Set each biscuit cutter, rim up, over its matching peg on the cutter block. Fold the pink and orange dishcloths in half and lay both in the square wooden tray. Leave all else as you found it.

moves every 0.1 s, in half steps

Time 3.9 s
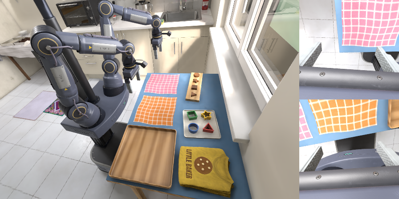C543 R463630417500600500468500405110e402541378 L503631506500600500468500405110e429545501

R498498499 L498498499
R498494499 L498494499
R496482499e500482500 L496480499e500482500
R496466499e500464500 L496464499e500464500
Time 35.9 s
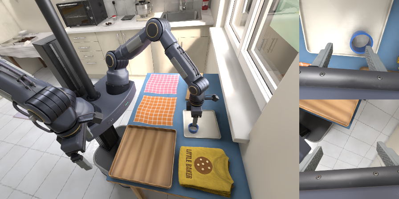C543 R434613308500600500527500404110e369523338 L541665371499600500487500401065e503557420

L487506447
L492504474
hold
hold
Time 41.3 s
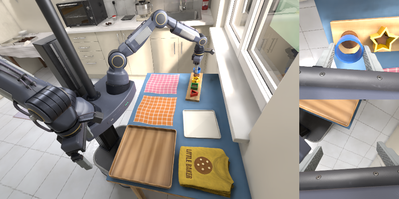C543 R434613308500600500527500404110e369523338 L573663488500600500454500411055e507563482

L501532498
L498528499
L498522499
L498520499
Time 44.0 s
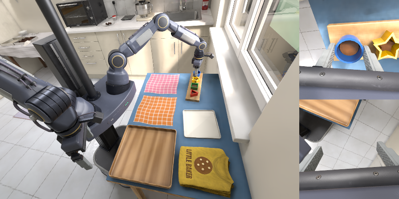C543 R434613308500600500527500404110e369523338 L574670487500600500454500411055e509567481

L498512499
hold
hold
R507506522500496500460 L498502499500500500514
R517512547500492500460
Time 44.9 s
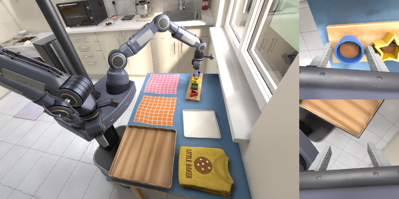C543 R443619327499600499539500408070e375522338 L574671488500600500454500411069e509568481

R540528602503478499500
R542528602502478501500e571486528 L496492501
R542528600500480500500e576488536 L497474501
R541526600501480498500e575492540 L496452501500502500500
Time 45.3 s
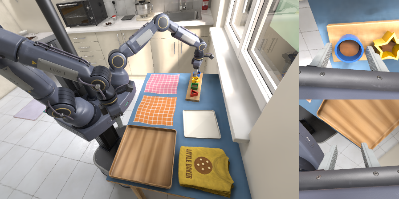C543 R452625349499600499553499415048e390520343 L574670488500600500454500411069e509567481

R539526599503480499500 L480440503500512500500
R541528600503480499500 L459444507500522500500
R542528602503480499500 L444462514500532500500e457452525
R542528600501480498500 L437484516500536500500
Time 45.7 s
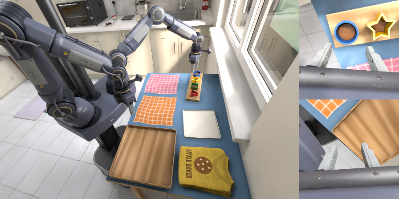C543 R461631370499600499565500424048e406519353 L567659489500600500441500419069e501557484

R541526598501480498500 L437494516500536500500
R541526598503478499500 L438494514499538502500
R542528602503478499500 L433494514499540502500
R541528600503480499500 L435496515500538500500
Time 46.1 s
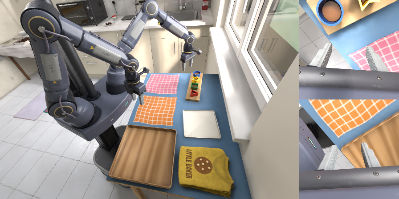C543 R470637391499600499576500435048e421523365 L554658493500600500421500439069e493550488

R542528600501480498500 L433494516500538500500
R543526599501480498500e551538570 L435494515500536500500
R542526600501480498500 L435494515500538500500
R541528600503480499500 L435496515500538500500
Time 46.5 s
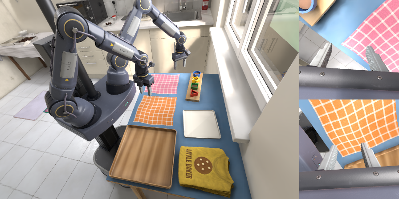C543 R479643413500600499585500447048e432532380 L540658496500600500407500463069e484543491

R541528598503480499500 L435494515500538500500
R542526596500480500500 L436494513499536502500
R541526600501478498500 L435494515499536502500
R541528600501478498500 L435496515500538500500
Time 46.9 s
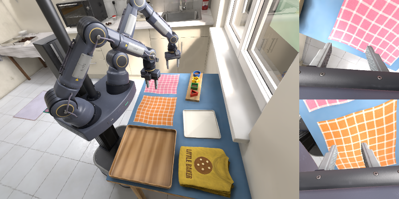C543 R488649434499600499592500460048e442544393 L527657499500600500401500490069e476539492

R541528600501480498500 L435496515500538500500
R541526593501482498500 L435494515500538500500
R531520573503484499500 L442494513500534500500
R521514552503488499500 L449496511500528500500
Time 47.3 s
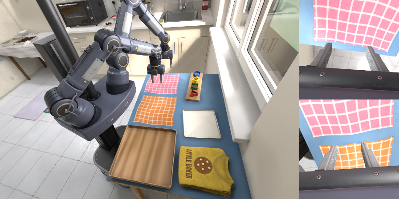C543 R497655454500600499596500473048e448559405 L514656503500600500402500517069e468534491

R511506527 L470498506500516500500
R501500509
hold
hold
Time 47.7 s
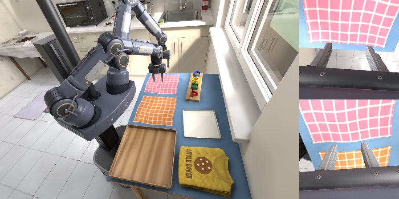C543 R498656457500600500597500476048e449563407 L510656503500600500403500524069e466533491

R498498499500500500500
hold
R499512497 L498510499500500500479
R501534498 L500534500
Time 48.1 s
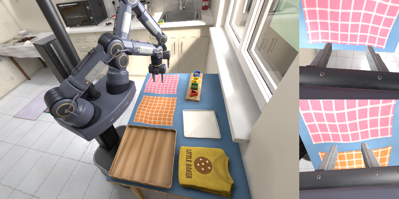C543 R498658457500600500597500476048e449563407 L510658503500600500403500524069e467534492

R503560499 L501558503
R503578499 L502576505
R501576496 L503576503500502500500
R499564496 L501562503
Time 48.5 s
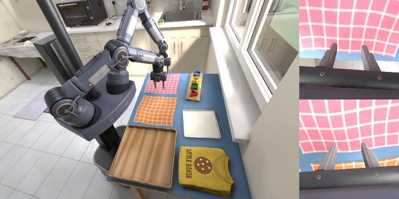C543 R499673457500600500597500476048e452572409 L511674504499600500403500525048e476543498

R499548497 L498546499
R498534499 L498534499
R498518499 L498520499
R498508499
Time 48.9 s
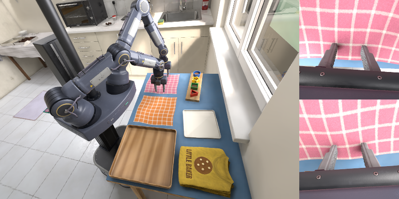C543 R499680457500600500597500476048e454577410 L511680504500600500403500525048e480549501

hold
hold
R498504499500500500490 L498502499500500500490
R498504499500500500490 L498502499500500500490
R498504499500500500490 L498502499500500500490
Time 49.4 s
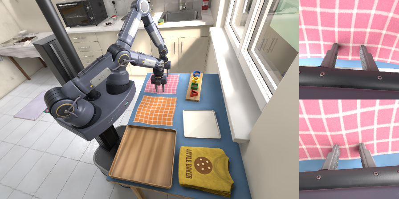C543 R499680457500600500597500475039e454577410 L511680504500600500403500525038e481549501

R496504499500500500490 L496502499500500500490
R496504499500500500490 L496502499500498500490
R496504499500500500490 L496502499500498500490
R496504499500500500490 L496502499500500500490
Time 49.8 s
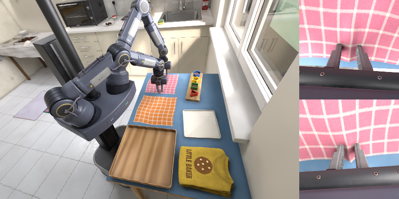C543 R499680457500600500597500475020e453577411 L511680504500600501403500525029e481549500

R496504499500500500490 L498502499498500499490
R497504497500500500490 L498502499497500501490
R497504497500500500494 L498502499500500500490
R497504497500500500495 L498502499500500500490
